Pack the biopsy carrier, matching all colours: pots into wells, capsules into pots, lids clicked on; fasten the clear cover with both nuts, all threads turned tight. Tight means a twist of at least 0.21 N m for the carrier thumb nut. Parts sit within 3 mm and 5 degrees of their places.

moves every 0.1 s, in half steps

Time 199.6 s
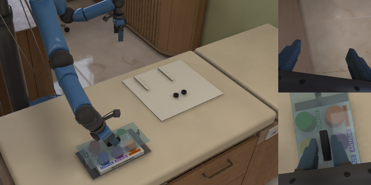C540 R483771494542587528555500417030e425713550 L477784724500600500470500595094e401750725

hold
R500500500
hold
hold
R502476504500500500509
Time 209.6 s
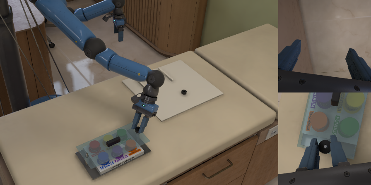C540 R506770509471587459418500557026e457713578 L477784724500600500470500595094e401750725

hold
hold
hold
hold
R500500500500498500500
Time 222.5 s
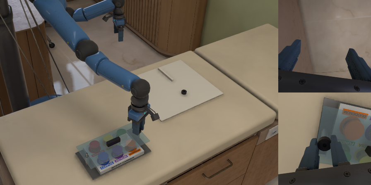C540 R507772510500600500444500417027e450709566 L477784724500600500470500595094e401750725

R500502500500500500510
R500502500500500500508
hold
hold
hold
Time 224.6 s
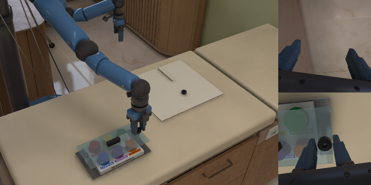C540 R508773510500600500570500571035e450709566 L477784724500600500470500595094e401750725

R500498500500384500500
R500500500500382500500
R500500500500382500500
R498498502500384500500
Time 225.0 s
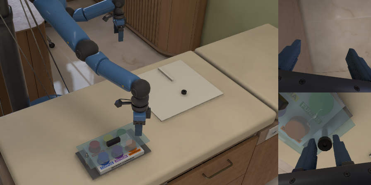C540 R508773510500600500488500599035e450709566 L477784724500600500470500595094e401750725

R498498502500384500500
R500500500500384500500
R500500500500384500500
R500500500500410500483
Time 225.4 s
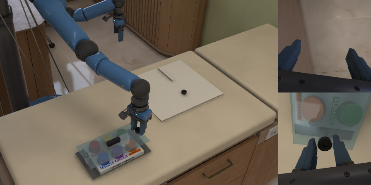C540 R508772510500600500415500553035e450709566 L477784724500600500470500595094e401750725

R500500500500458500500
R500498500500490500500
hold
hold
hold
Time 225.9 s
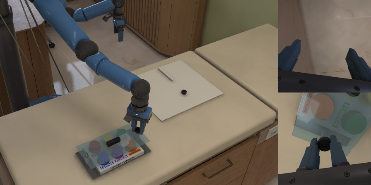C540 R508773510500600500407500536025e450709566 L477784724500600500470500595094e401750725

R500498500500528500500
R500498500500574500490
R500498500500606500500
R500498500500616500500
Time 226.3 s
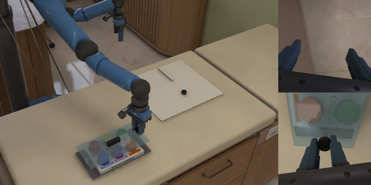C540 R508773510500600500434500575025e450709566 L477784724500600500470500595094e401750725

R500498500500616500500
R500498500500616500500
R500498500500616500500
R500498500500616500500
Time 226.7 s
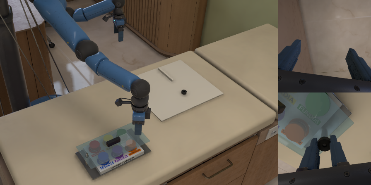C540 R508773510500600500507500600025e450709566 L477784724500600500470500595094e401750725

R500498500500618500500
R500498500500618500500
R500498500500616500500
R500498500500616500500
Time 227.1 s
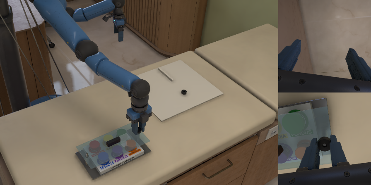C540 R508773510500600500588500547025e450709566 L477784724500600500470500595094e401750725

R500498500500618500500
R500498500500616500500
R500498500500616500500
R500498500500618500500
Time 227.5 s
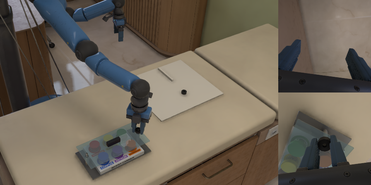C540 R508773510500600500592500460025e450709566 L477784724500600500470500595094e401750725

R500498500500616500500
R500498500500616500500
R500498500500616500500
R500498500500616500500
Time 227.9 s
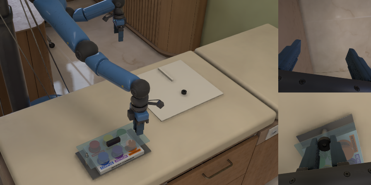C540 R507773510500600500526500404025e450710566 L477784724500600500470500595094e401750725

R500498500500618500500
R500498500500618500500
R500498500500590500500
R500498500500542500500
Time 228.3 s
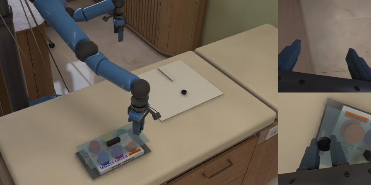C540 R507773510500600500448500415025e450710566 L477784724500600500470500595094e401750725

hold
hold
R500498500500500500510
hold
hold
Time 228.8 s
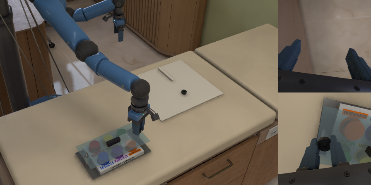C540 R507773510500600500444500417026e450709566 L477784724500600500470500595094e401750725

hold
hold
hold
R500500500500492500500
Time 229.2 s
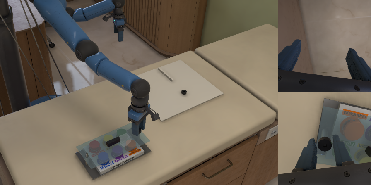C540 R508773510500600500444500417035e450709566 L477784724500600500470500595094e401750725

R500500500500450500500
R498500500500406500500
R498498500500388500500
R500498500500384500500
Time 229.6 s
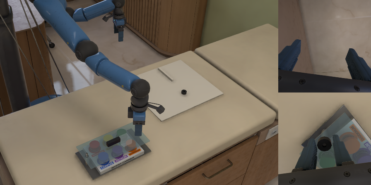C540 R508773510500600500500500400035e450710566 L477784724500600500470500595094e401750725

R500500500500382500500
R500500500500382500500
R500500500500384500500
R500498500500384500500
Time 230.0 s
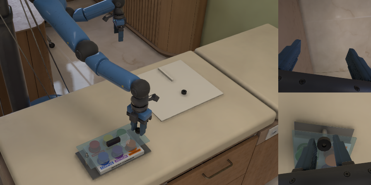C540 R508773510500600500585500447035e450709566 L477784724500600500470500595094e401750725

R498498502500384500500
R498498500500384500500
R500500500500384502500
R500498500500384500500
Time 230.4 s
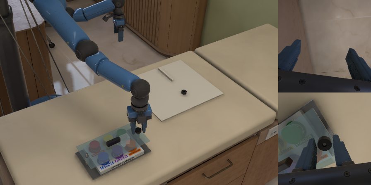C540 R508773510500600500594500533035e450709566 L477784724500600500470500595094e401750725

R500498500500384500500
R500500500500384500500
R500500502500382500500
R498498500500382500500
